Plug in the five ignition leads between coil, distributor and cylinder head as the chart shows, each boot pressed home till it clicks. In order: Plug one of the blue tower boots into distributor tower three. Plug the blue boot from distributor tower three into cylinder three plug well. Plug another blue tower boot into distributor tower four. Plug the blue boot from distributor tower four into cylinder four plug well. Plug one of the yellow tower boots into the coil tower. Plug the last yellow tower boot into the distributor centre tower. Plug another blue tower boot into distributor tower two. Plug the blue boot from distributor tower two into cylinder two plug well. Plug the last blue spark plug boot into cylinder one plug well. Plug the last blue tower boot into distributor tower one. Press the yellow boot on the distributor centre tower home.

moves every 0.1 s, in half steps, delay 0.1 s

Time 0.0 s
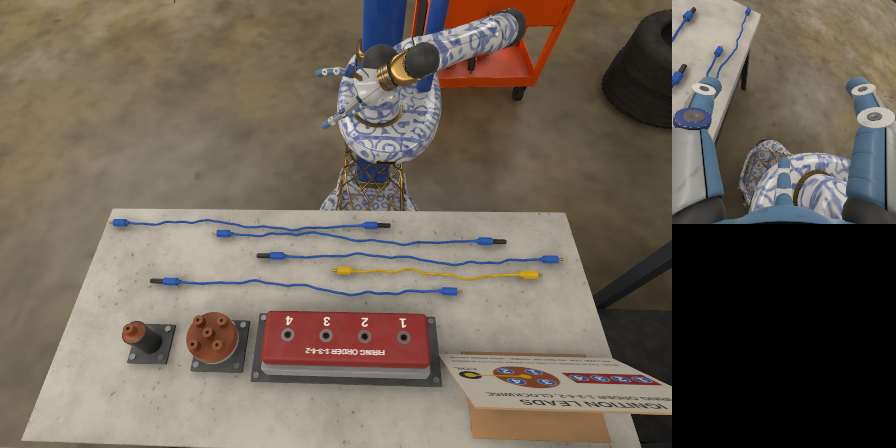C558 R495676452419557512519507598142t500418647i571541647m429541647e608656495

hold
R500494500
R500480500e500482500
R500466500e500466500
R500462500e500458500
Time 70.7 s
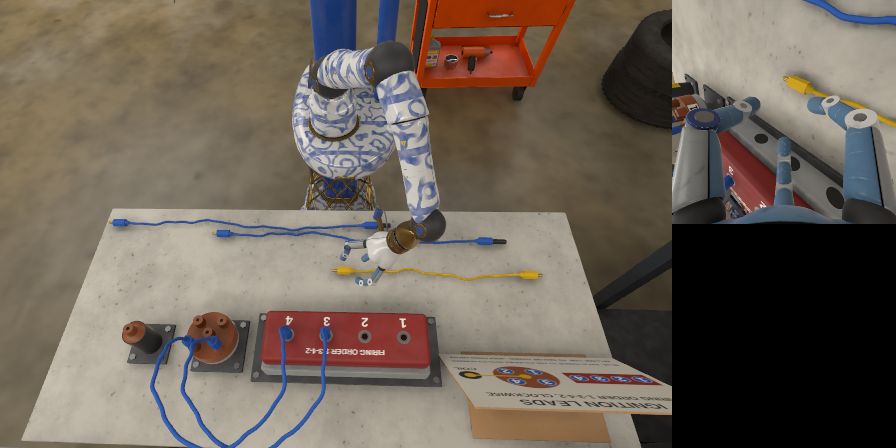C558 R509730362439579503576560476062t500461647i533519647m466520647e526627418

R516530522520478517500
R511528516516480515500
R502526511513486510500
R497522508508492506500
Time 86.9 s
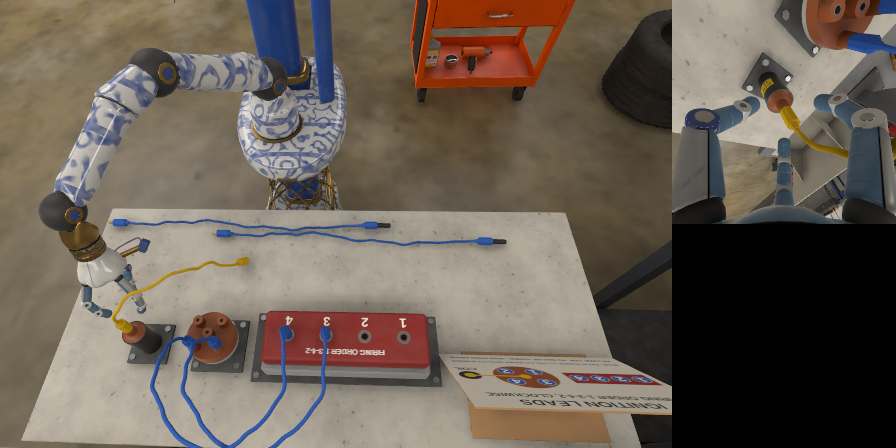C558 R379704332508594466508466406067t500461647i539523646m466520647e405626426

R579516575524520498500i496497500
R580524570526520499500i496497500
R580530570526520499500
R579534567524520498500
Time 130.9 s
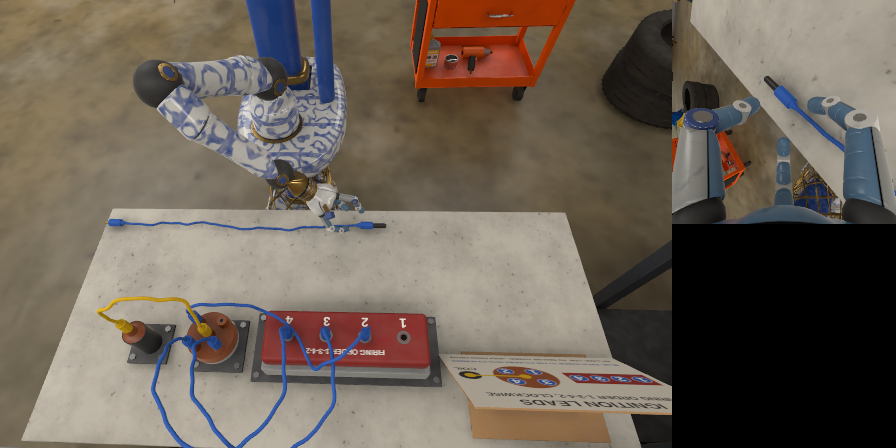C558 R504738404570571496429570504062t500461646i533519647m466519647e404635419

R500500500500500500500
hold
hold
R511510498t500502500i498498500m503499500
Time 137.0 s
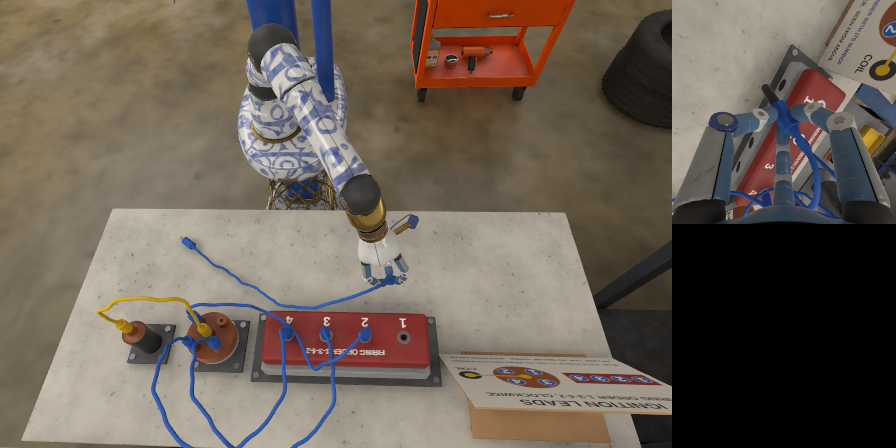C558 R525703338526593473503471404018t500483645i517508646m486507646e469618420

R512486451478472513500
R511488448476472512500
R511490448476472512500t500503499
R513490450478472513500
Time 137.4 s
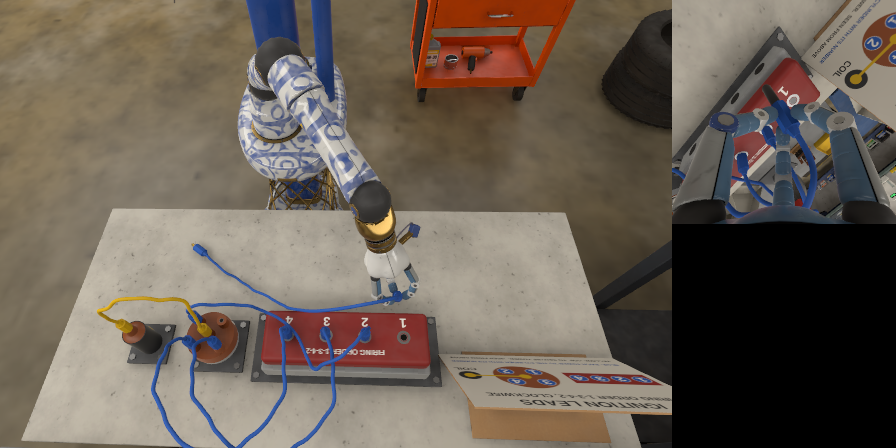C558 R528701327524590463527458413018t500483645i517508646m486507646e471623417

R513494450478472513500
R514502455479474512500
R511508463482478511500
R508512476487484508500
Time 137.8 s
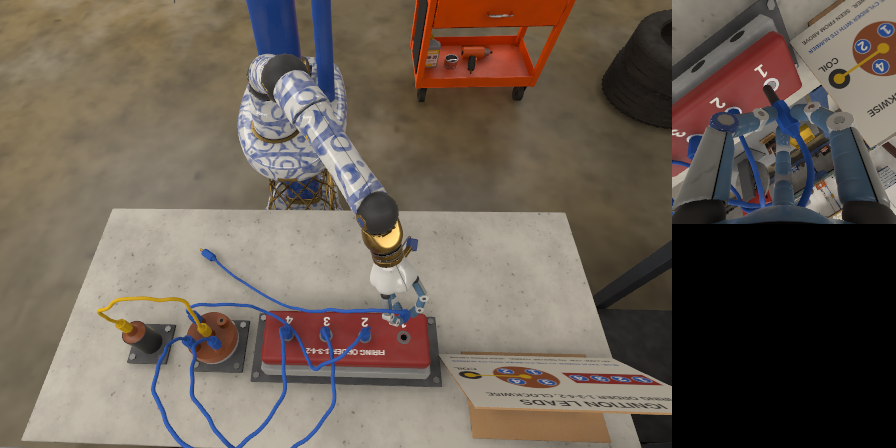C558 R530700317524586455547449428018t500483645i517508646m486507646e474629413

R505516486492490504500t500511495i480490490m520490489
R502514494
R500510497497498500500
Ri479490489
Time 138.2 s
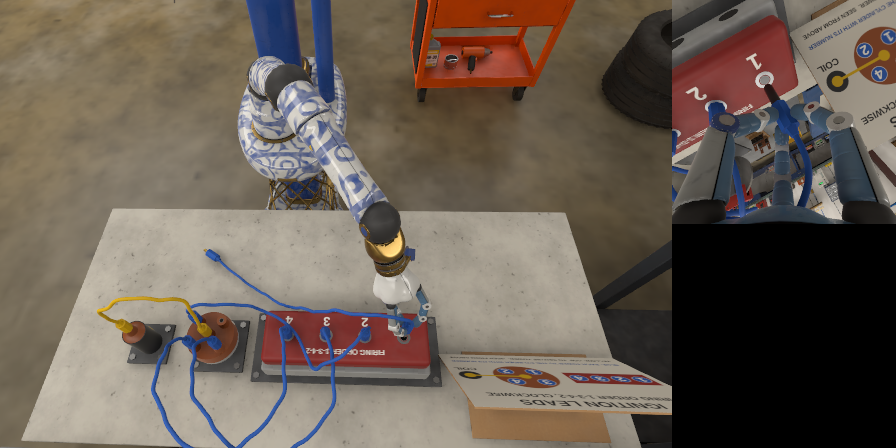C558 R531703314524585452553447433017t500484645i517507646m485504646e474631411

R499500502
Rm521492488
hold
R500500500
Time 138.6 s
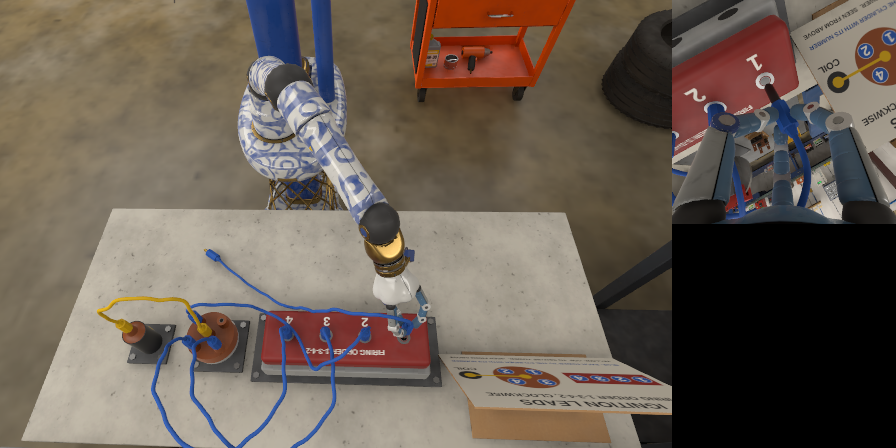C558 R531704314524584452553447434017t500484645i516507646m485504646e474631412

R500508500
R502514501499500502500
R502516501
R499514502
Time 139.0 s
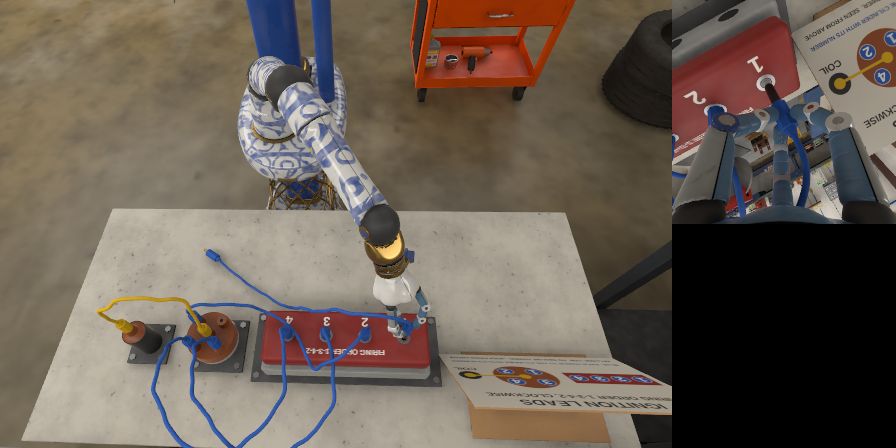C558 R531705314524584452553447434017t500484645i516508646m485504646e474631411

R497516500
R499518502
R500520500
R500518500
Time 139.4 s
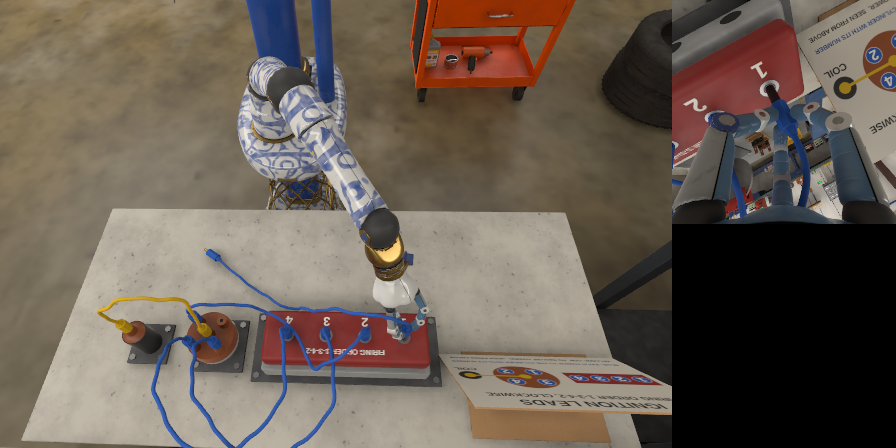C558 R531709314524584451553447434017t500484645i516508646m485504646e475633411

R500512500
hold
hold
R500510500t500513493i476488486m525491485
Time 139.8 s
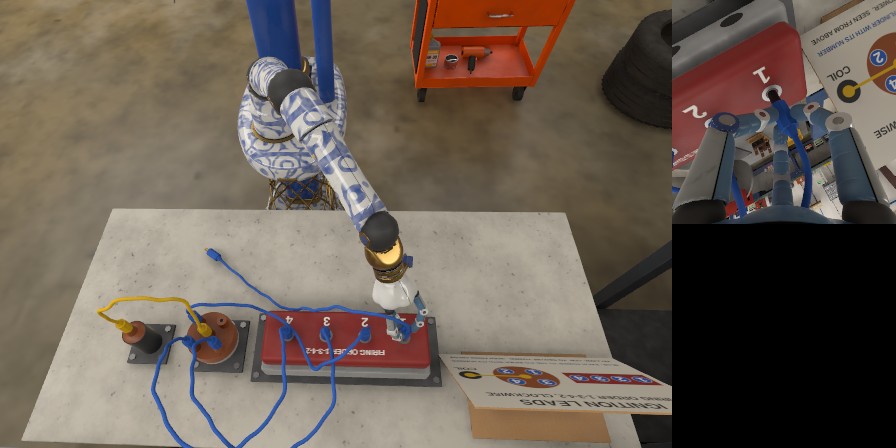C558 R531711314524584451553447434017t500485644i516508646m485504646e475633411

R500518500t500521488i467483476m534486475
R500524500t500522487i466482474m535485473
R500526500i466481474
R500528500
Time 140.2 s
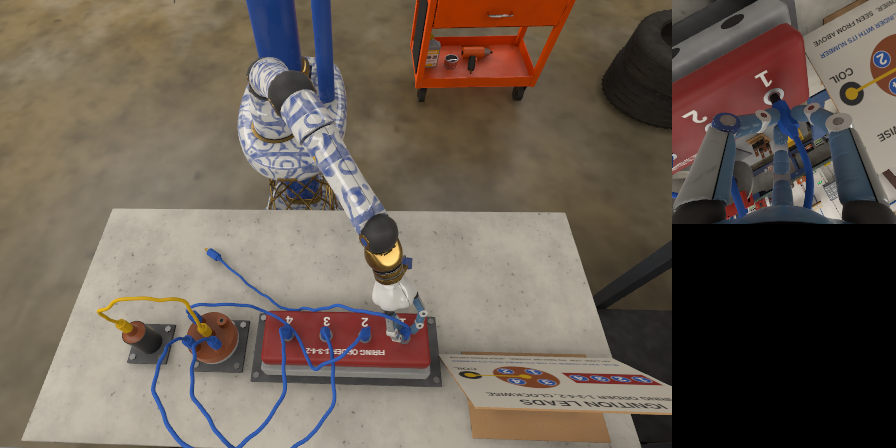C558 R531713314524584451553446434015t500487643i515509646m485504646e475634410

R500534500
R501538498t500519488
R501536498
R501528498
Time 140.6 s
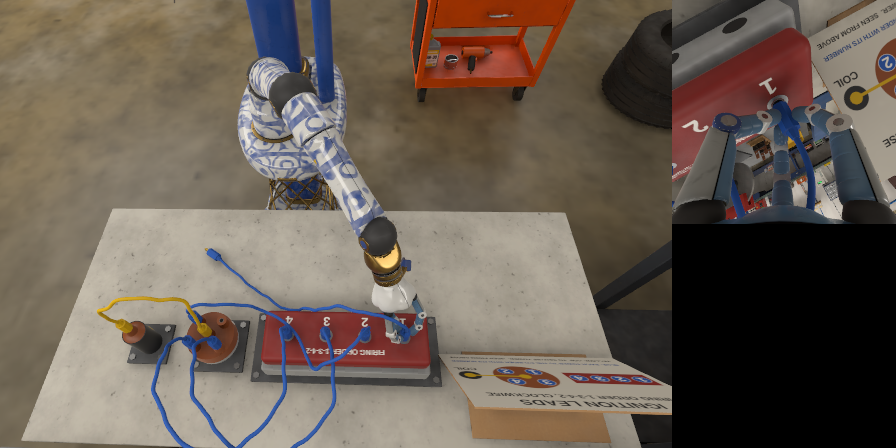C558 R531717314524584451553446435015t500488643i515510646m485504646e476636409

hold
R500510497
R500500497
R500496497
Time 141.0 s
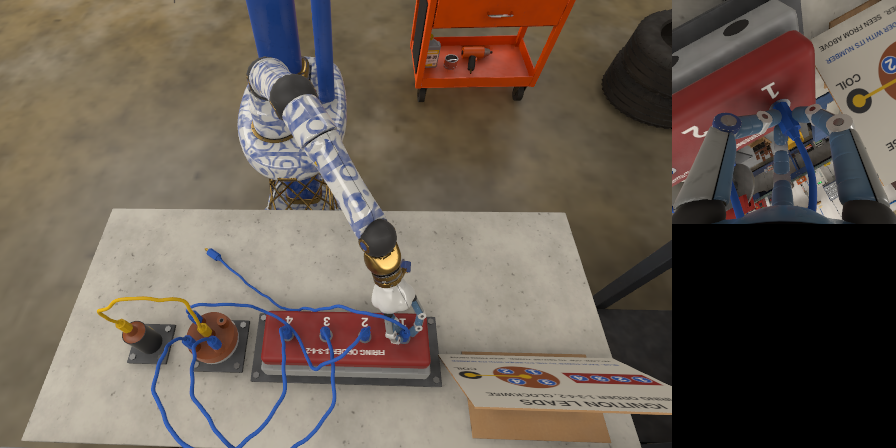C558 R531718314524584451553446434015t500488643i515510646m485504646e476635409

R500494500
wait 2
Rt500515491i473485482m528488481
R500498500t500505497i490494495m510496495
Rt500499500i500501500m500501500
R499498502i501501500m499501500
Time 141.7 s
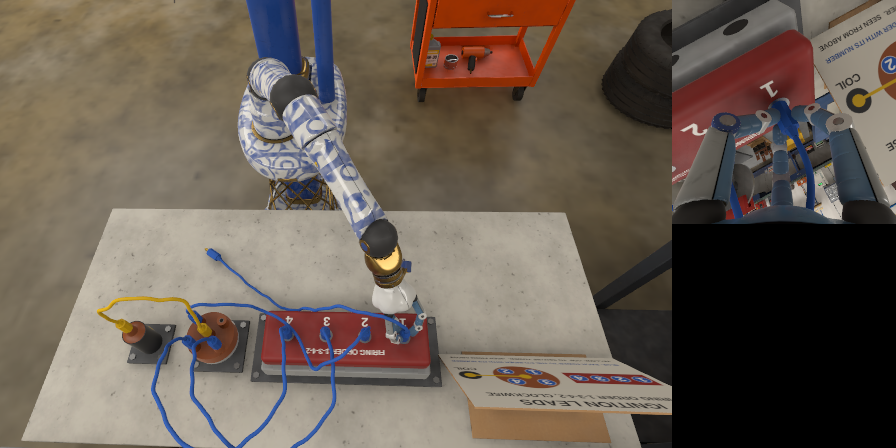C558 R531717314524584452553447434016t500486643i516509646m484503646e476635409

R496492505t500499500i501501500m499501500
R493484510t500499500i501501500m499501500
R483474520502500501500t500494500i504502499m495505499
R470466530505500504500t500486502i510505499m488511499
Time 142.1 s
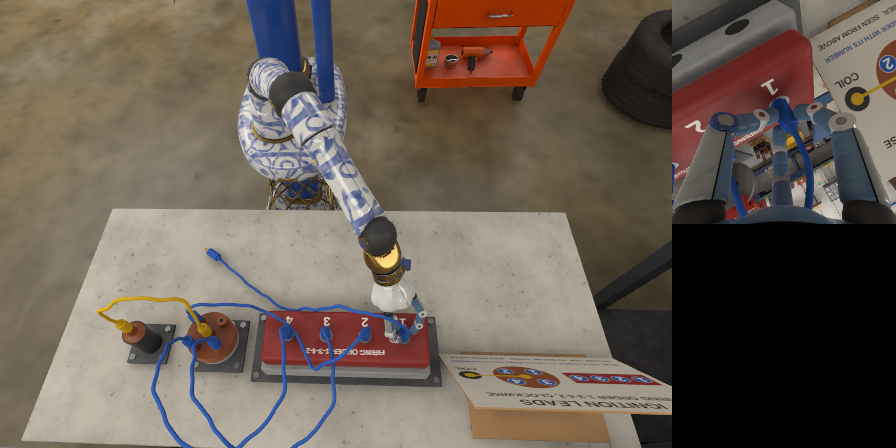C558 R530715316524584451553447434022t500484644i519511647m482504647e474631411

R446466542513498510500t500480503i514507500m486513500
R424474551521496518500t500483502i512507500m488510500
R410486553526494522500t500491501m493506501
R406496552526494522500t500496500i503502500m496504500
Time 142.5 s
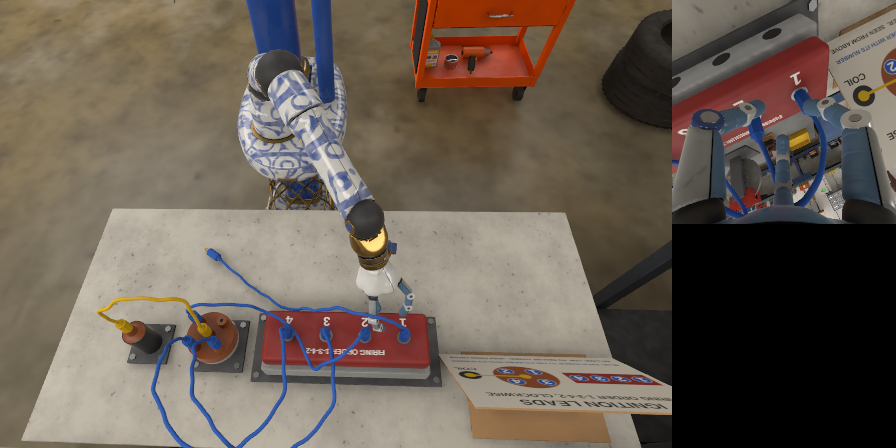C558 R518709325517590460559458431057t500463646i532518646m469518646e467622416

R403506549526496522500
R404510548528496523500m499501500
R403516545529496522500
R402518544529496522500m501499500
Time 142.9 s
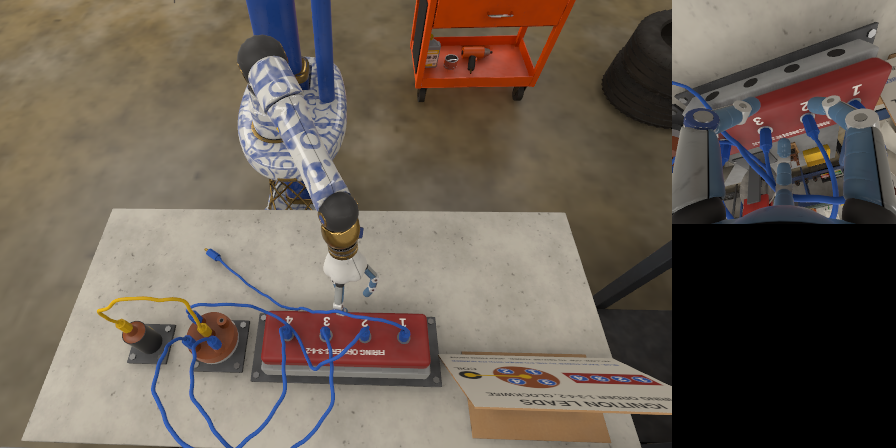C558 R497711336503597478566481428063t500461646i533519646m466520646e460619418

R402520544528496523500
R405522543528496523500
R405524543528496523500
R403526542526496522500
